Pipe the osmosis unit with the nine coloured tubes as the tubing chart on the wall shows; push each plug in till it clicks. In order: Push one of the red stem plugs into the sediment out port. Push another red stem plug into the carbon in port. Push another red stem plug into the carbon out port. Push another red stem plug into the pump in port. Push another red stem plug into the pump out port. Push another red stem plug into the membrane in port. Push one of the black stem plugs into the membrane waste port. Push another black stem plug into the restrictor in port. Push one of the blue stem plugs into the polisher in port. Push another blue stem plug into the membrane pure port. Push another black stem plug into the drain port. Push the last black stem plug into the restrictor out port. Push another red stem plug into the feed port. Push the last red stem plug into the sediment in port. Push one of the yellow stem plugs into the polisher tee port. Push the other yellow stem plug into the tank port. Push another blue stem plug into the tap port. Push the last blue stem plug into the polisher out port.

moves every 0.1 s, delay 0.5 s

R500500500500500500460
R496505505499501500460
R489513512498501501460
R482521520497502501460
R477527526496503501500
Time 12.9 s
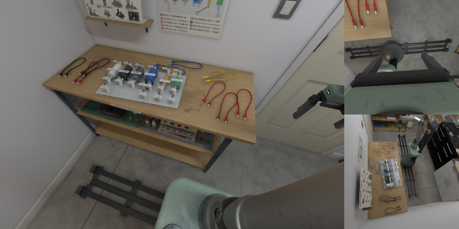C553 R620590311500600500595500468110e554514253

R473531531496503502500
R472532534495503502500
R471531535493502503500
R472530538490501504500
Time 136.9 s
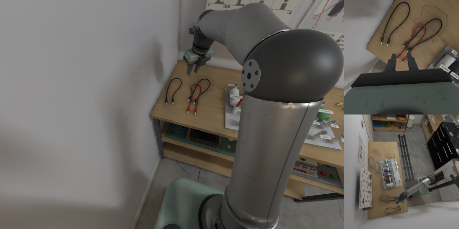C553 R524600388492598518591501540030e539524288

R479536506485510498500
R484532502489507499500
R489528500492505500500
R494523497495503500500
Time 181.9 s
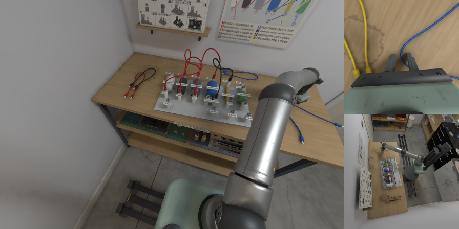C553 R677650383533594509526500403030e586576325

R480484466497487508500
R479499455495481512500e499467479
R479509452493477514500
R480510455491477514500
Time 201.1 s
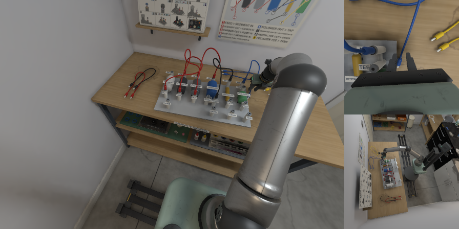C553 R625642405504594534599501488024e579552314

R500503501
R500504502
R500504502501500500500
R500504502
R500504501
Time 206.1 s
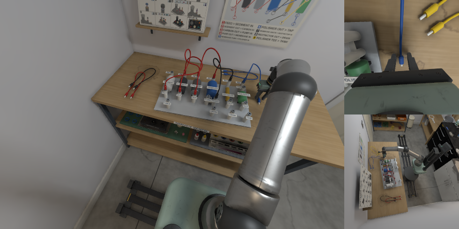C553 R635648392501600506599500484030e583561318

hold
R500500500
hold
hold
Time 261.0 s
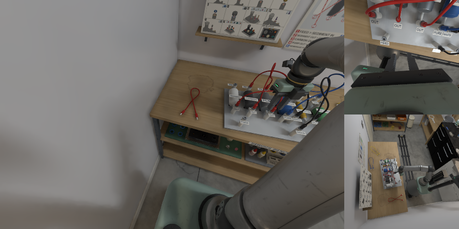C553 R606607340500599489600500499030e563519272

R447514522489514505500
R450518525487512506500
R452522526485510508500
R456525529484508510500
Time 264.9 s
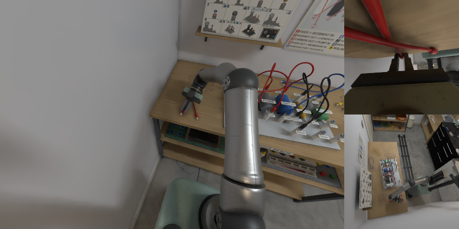C553 R517647367450557434580500440014e554565329

R480454490520500485500
R484454489520499485500
R487452489520498485500
R490450488519497485500
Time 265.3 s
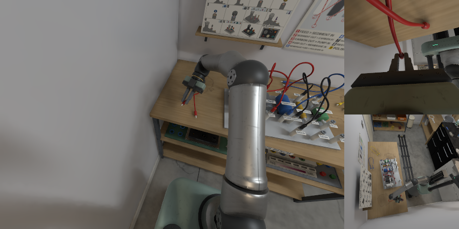C554 R516629368454565440580500439014e552553321

R493448487518497486500
R495448488518496487500
R496448488518496487500
R497449487518496488500
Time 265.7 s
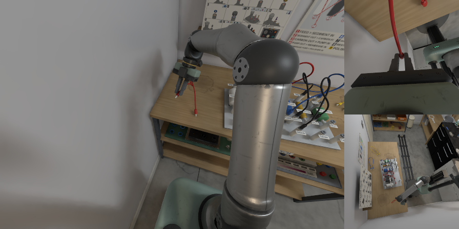C553 R508608364471588463579500439014e542532301

R498450487517495489500
R499455489516496490500
R499461491514497491500
R500468492511497493500
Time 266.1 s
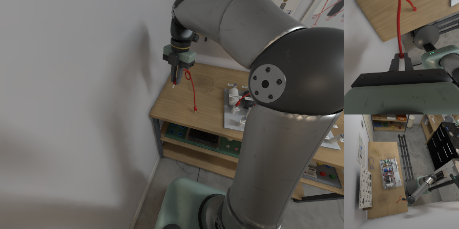C553 R505586358492599489582500443014e538520279

R500475494509497494500
R500486497
hold
hold
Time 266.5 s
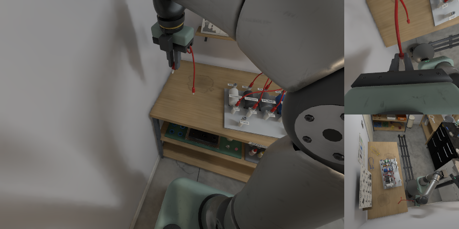C553 R504564353509598516586500448014e539516263

R500500500
hold
hold
hold
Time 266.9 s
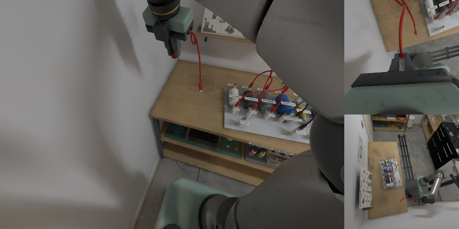C553 R504553350516594529588500452014e540515257

hold
hold
hold
hold
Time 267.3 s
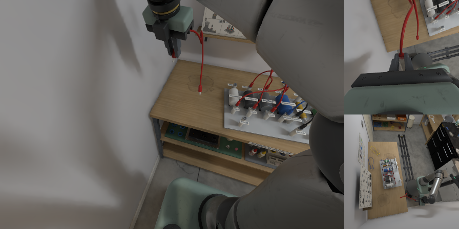C553 R504553350516594529588500452014e540515257

hold
hold
hold
hold
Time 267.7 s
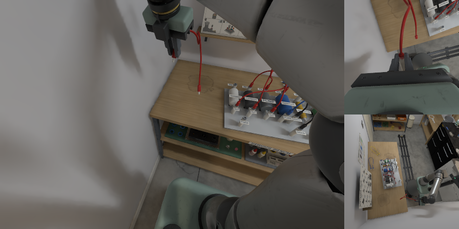C553 R504553350516594529588500452014e540515257

hold
hold
hold
hold
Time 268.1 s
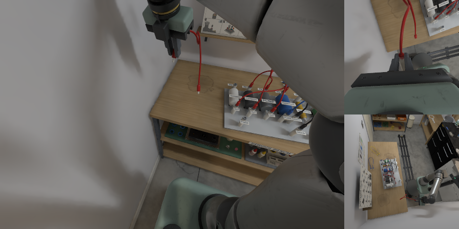C553 R504553350516594528588500452014e539515257

hold
hold
hold
hold
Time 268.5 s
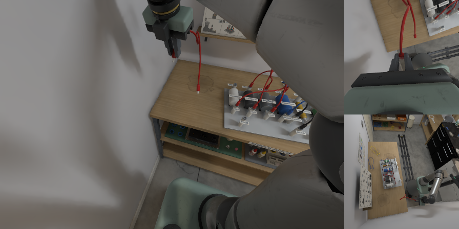C553 R504553350516594528588500452014e540515257

hold
hold
R506512502499500501500
R513526503498500501500
R518535504497500502500
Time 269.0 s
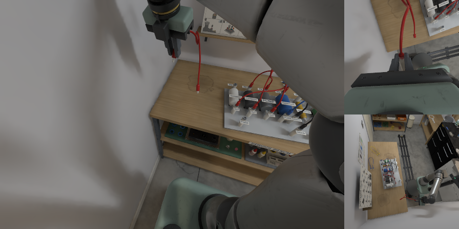C553 R504553350516594528588500452014e539515257

R519538504496499502500
R520540505496499502500
R519540505497499502500
R518540504497500502500
R516541504497500502500
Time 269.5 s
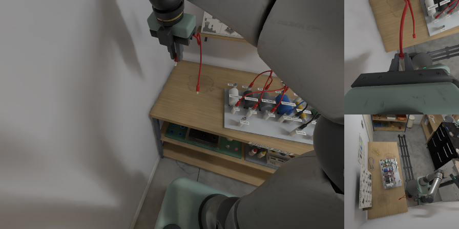C553 R506559351515595527588500452014e540514256

R512543504497499502500
R508544504496499502500
R505544506493500504500
R504544508489500506500
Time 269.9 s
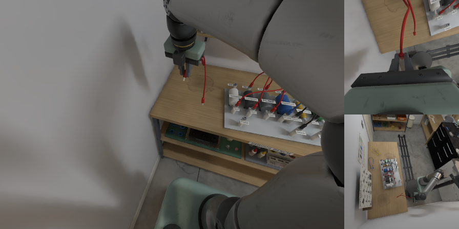C553 R515576353512597522588500453014e542514257

R504542510485499508500
R504541512483499509500
R504541514481499510500
R504540514479499511500
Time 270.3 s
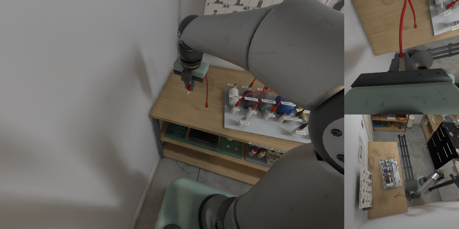C553 R520595355509598517589500454014e541515262

R505538515478499512500
R505536515477500512500
R505534515475500512500
R505532515475499513500
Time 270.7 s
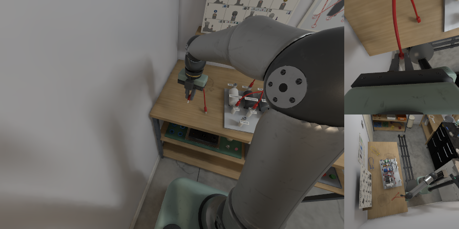C553 R522614359498600495589500454014e541521281

R505531513479500511500
R504529510483500508500
R502524506490500505500
R501520503495500503500
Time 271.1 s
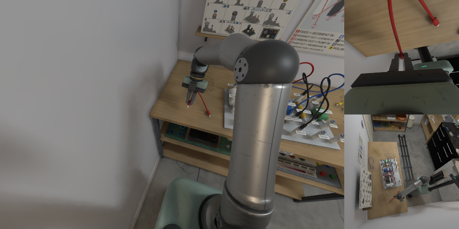C553 R524631366481591462589500455014e545537308

R500510500
hold
hold
hold
